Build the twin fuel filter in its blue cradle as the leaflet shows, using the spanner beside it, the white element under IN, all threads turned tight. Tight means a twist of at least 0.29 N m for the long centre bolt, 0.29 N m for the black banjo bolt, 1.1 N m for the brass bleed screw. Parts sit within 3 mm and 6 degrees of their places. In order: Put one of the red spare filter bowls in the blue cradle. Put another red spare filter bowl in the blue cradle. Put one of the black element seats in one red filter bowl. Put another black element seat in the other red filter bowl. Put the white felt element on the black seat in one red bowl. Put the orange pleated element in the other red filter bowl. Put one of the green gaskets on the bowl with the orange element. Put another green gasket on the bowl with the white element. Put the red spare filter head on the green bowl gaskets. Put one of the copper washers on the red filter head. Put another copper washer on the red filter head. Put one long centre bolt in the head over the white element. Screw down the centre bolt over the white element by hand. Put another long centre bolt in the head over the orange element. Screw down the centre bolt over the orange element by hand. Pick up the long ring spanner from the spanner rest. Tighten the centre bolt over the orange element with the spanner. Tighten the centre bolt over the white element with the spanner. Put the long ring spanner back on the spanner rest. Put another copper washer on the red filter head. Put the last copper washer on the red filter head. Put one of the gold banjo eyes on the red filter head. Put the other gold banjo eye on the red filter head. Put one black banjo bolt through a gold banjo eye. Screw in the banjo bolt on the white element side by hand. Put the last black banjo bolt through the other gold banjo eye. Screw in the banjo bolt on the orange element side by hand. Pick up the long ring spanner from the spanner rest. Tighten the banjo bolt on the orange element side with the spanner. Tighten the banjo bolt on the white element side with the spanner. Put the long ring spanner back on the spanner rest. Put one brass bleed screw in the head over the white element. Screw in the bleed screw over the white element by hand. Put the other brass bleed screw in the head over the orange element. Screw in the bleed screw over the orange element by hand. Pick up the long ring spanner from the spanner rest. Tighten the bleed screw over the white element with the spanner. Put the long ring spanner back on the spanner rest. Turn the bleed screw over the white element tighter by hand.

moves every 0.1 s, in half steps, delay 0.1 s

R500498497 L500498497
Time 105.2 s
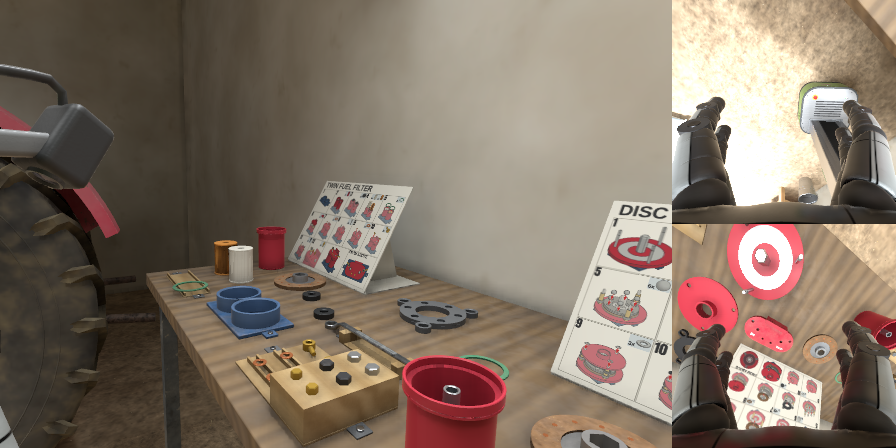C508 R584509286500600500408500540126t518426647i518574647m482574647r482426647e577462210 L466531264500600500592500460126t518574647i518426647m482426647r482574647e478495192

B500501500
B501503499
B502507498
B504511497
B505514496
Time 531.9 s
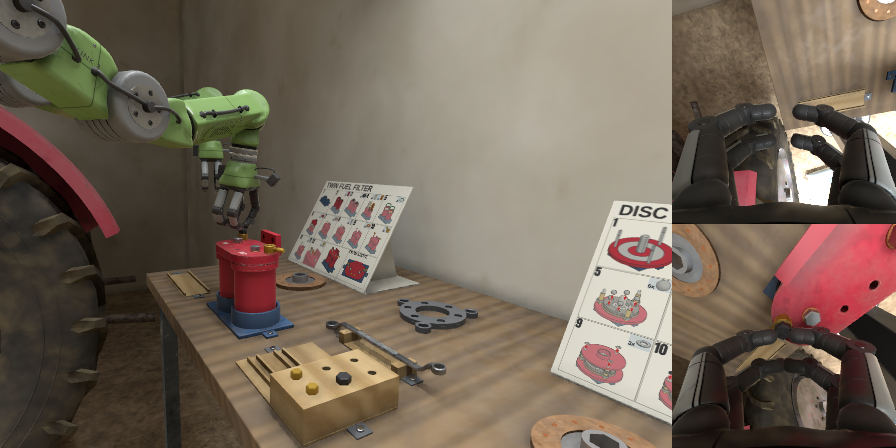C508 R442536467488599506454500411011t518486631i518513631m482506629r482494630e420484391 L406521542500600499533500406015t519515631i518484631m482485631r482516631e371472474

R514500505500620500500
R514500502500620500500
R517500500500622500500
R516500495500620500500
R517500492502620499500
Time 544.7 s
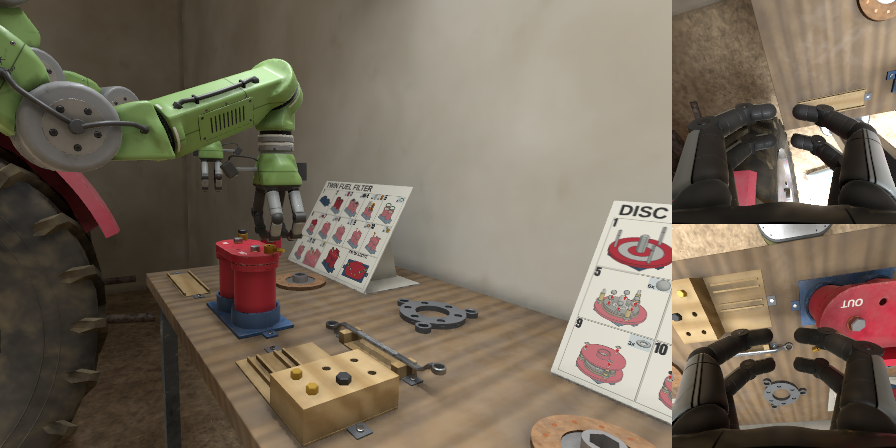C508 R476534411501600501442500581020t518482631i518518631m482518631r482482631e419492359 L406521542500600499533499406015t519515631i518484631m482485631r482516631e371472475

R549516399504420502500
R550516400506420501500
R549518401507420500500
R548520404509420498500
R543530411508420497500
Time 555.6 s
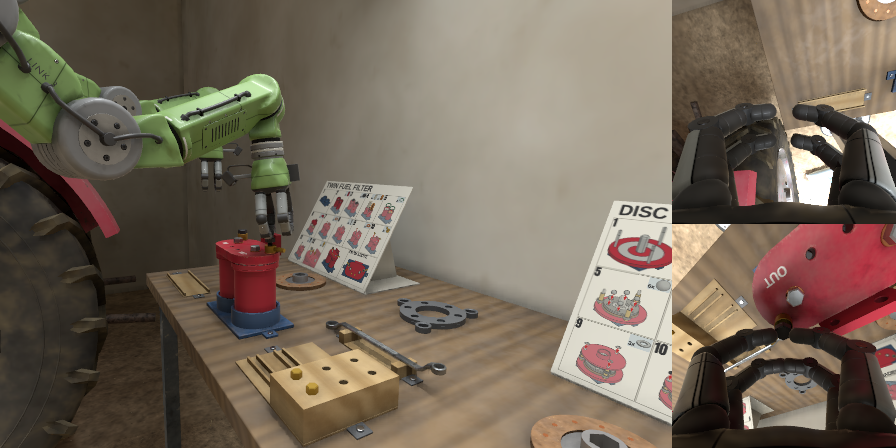C508 R471535432514599497520500598011t518486631i518513631m482506629r482494629e420494372 L406521542500600500533500406015t519515631i518484631m482485631r482516631e371472474

R492500483500618500500
R491500484500608500500t500505497i500490494m500494496r500507496
R493500490500570500500t500502499i500497498m500498499r500502499
Rt500499500i500501500m500501500r500499500
R499500496500504500500t500499500i500502500
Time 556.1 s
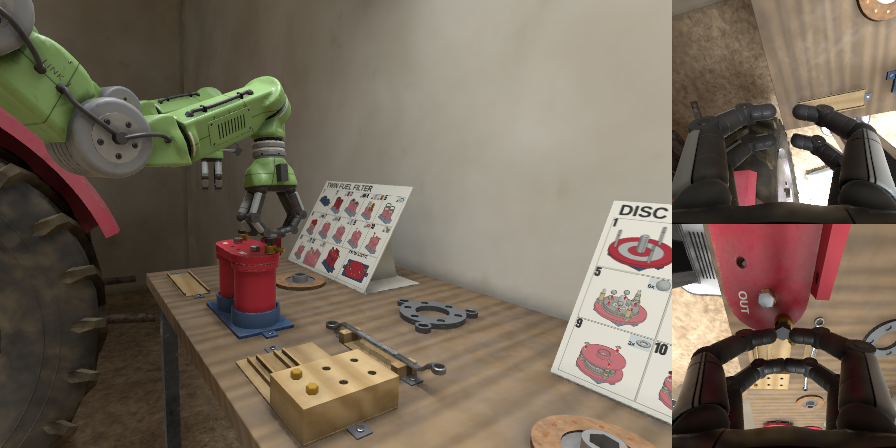C508 R470535429508599489581500559011t518486631i518513631m482506630r482494630e422494375 L406521542500600500533500406015t519515631i518484631m482485631r482516631e371472474

Rt500498500i500503500m500502500r500498500
Rt500497500i500504500m500502500r500498500
Rt500495500i500505500m500506500r500494500
Rt500498500i500502500m500508500r500492500
Rt500501500m500507501r500493501
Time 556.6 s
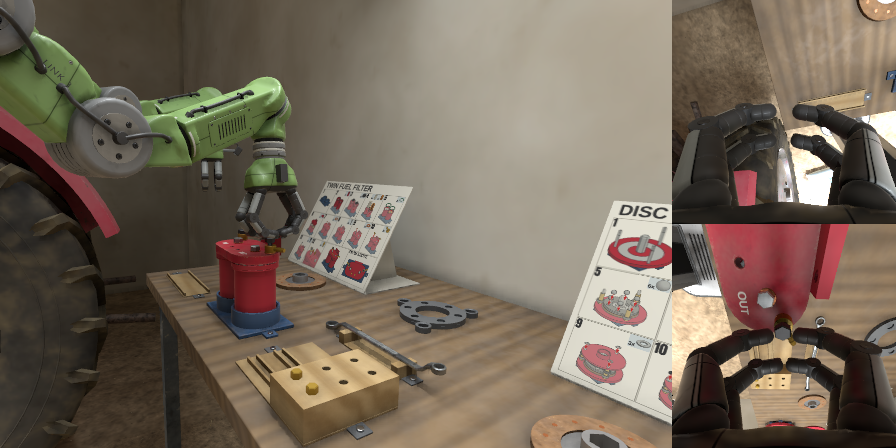C508 R470535429508599489581500559021t518481631i518518631m482512630r482488630e422494375 L406521542500600499533500406015t519515631i518484631m482485631r482516631e371472474

Rt500502500i500499500m500505501r500495501
hold
hold
R502498503500452500500
R507498510500404500500
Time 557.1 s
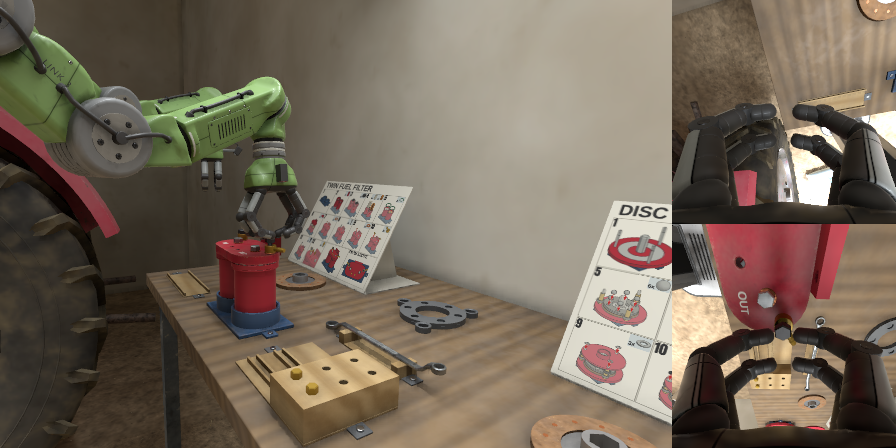C508 R470535430509599490573500569018t518483631i518517631m482517631r482484631e422494374 L406521542500600499533500406015t519515631i518484631m482485631r482516631e371472474

R508500511500382500500
R504500512500380500500
R500498513502380499500
R498498514502380499500
R494498512500382500500
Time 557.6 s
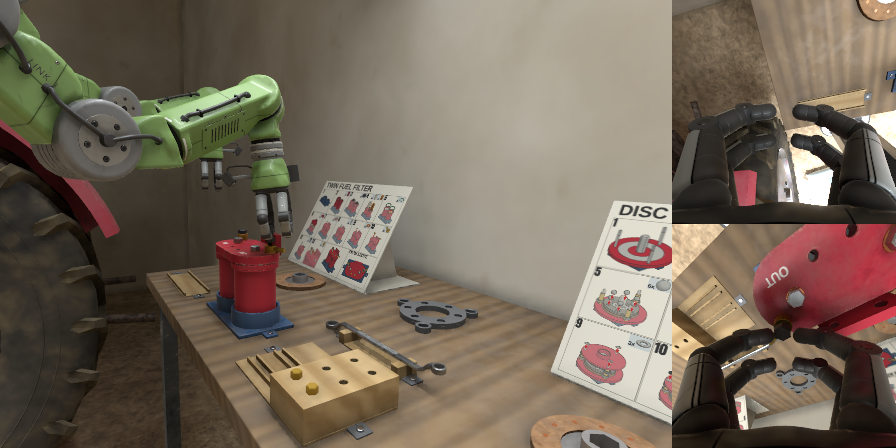C508 R471535434514599504473500596018t518483631i518517631m482517631r482483631e420495371 L406521542500600499533500406015t519515631i518484631m482485631r482516631e371472474

R491498512500382500500
R489500508500380500500
R486500505501380502500
R484498502501380502500
R483498500500380500500
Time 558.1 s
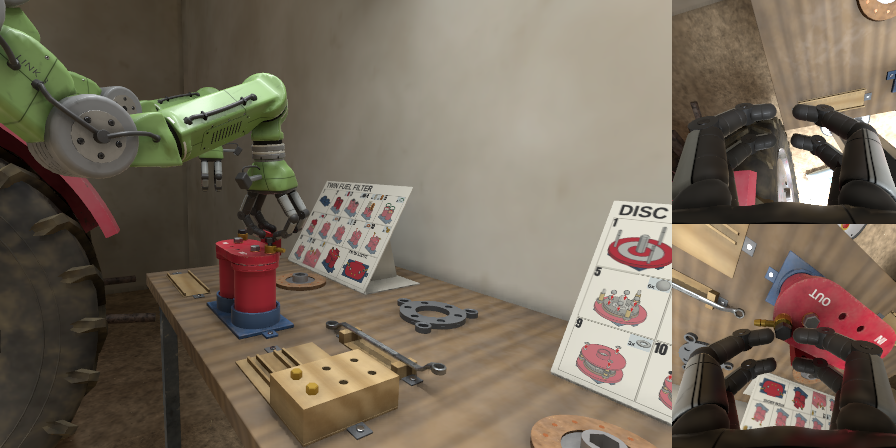C508 R467535437501599514401500510018t518483631i518517631m482517631r482483631e420493369 L406521542500600499533500406015t519515631i518484631m482485631r482516631e371472474

R482498496502380499500
R484498492500380500500
R486498488500380500500
R488498487500380500500
R490500483500380500500
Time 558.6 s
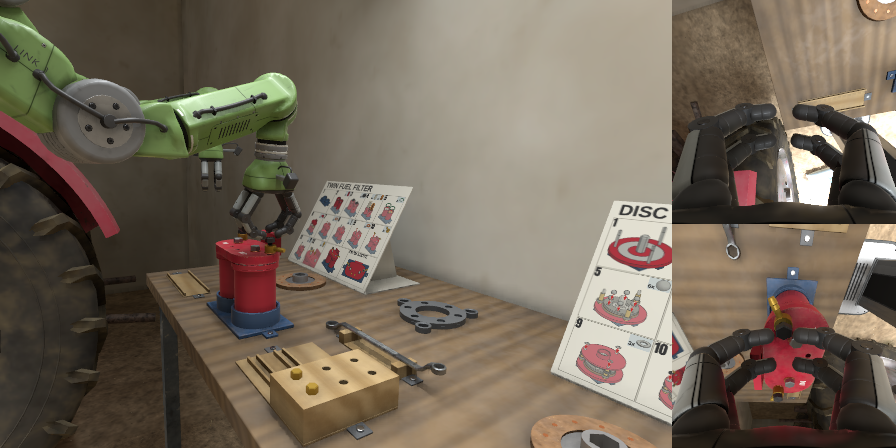C508 R464535436490599508436500423018t518483631i518517631m482517631r482483631e422488371 L406521542500600499533500406015t519515631i518484631m482485631r482516631e371472474

R491498482501380502500
R496498481501380502500
R500498480500380500500
R504500482502380499500
R507498482502380499500
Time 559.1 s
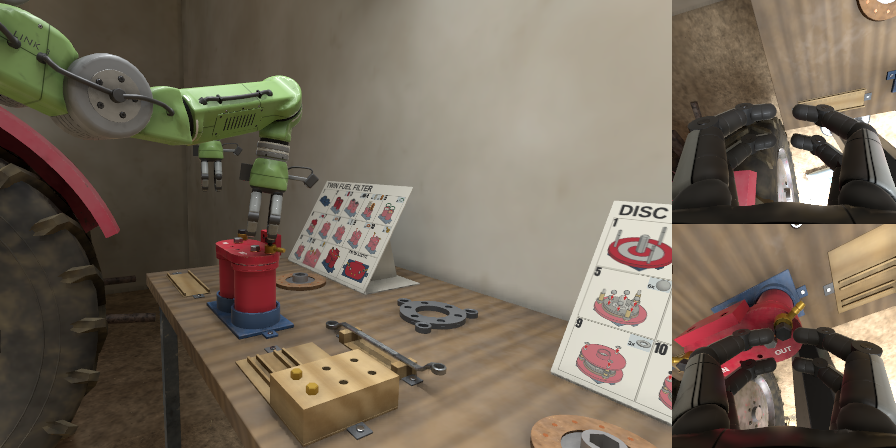C508 R463535431487599495539500408018t518483631i518517631m482517631r482483631e424481373 L406521542500600499533500406015t519515631i518484631m482485631r482516631e371472474

R508498484500380500500
R510498487500388500500t500504500i500497500m500497500r500503500
R508500491500430500500t500506500i500495500m500495500r500505500
R504500495500474500500i500495500m500495500r500505500
Rt500499500i500495500m500495500r500505500
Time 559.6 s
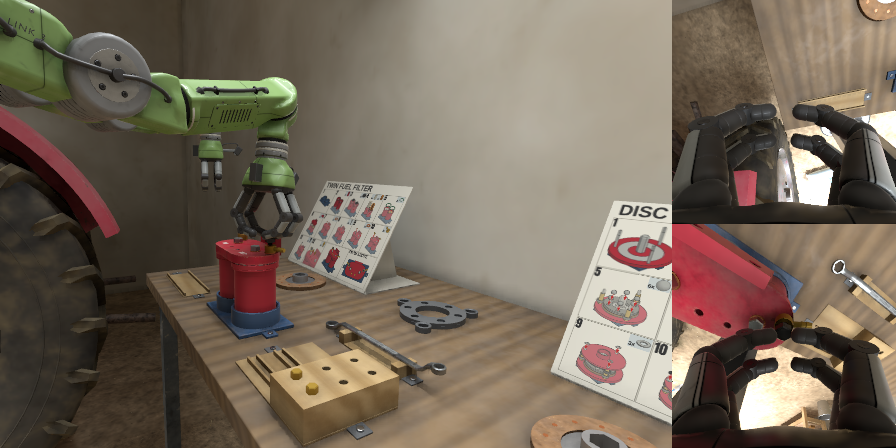C508 R465535429494599487592500460011t518487631i518514631m482513631r482487631e423476374 L405521542500600499533500406015t519515631i518484631m482485631r482516631e371472474

R499500496500500500500i500499500m500495500r500505500
Rt500499499m500495500r500505500
Rm500495500r500505500
Ri500499499m500499499r500501499
Rt500503498i500495497m500497497r500503497
Rt500504498i500494497m500496497r500504497
